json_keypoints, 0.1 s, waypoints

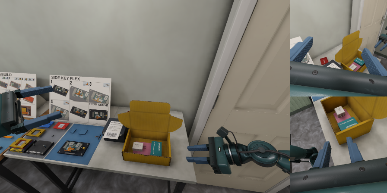R 369 -178 129, 31 78 -54, 93 -36 1, 36. L 399 280 364, 62 -78 -7, -77 -59 -25, 110. Base. Camera 117 0 569, 83 0 -56, 0 -100 0
{"right": {"points": [331.7, -272.4, 194.2, 342.5, -168.3, 129.2, 394.6, -188.5, 129.6]}, "left": {"points": [323.7, 373.7, 371.9, 348.9, 241.9, 347.2, 448.4, 318.9, 379.8]}, "base": [0.0, 0.0, 0.000]}

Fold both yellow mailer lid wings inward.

{"right": {"points": [331.8, -272.0, 194.6, 342.4, -167.9, 129.5, 394.6, -188.1, 129.9]}, "left": {"points": [324.2, 373.7, 371.7, 349.4, 241.8, 347.1, 448.9, 318.9, 379.6]}, "base": [-7.3, 24.4, -0.071]}
